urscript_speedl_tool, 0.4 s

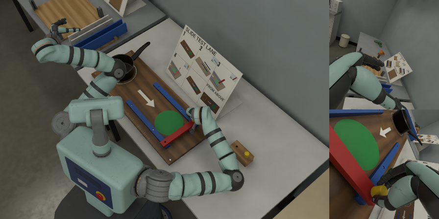R 36 1364 854, 21 97 14, -61 1 80, 16, tips 13 25 104, 20 54 105, 5 53 105. L -452 905 1041, 67 31 67, 72 -8 -69, 81, tips 13 10 103, 18 -89 104, 3 -89 105. Base. Camera 2259, -6 83 56, 100 8 0

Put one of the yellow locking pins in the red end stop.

speedl(in_tool([0.003, 0.002, 0.017, 0.00, 0.00, 0.00]), a=5) # right
rq_move(253) # right
set_thumb([0.002, -0.001, 0.000]) # right
set_index([0.001, 0.002, 0.000]) # right
set_middle([0.000, 0.000, 0.000]) # right
speedl(in_tool([0.000, 0.000, 0.000, 0.00, 0.00, 0.00]), a=5) # left
rq_move(0) # left
set_thumb([0.000, 0.000, 0.000]) # left
set_index([0.000, 0.000, 0.000]) # left
set_middle([0.000, 0.000, 0.000]) # left
set_base([0.000, 0.000, 0.000])
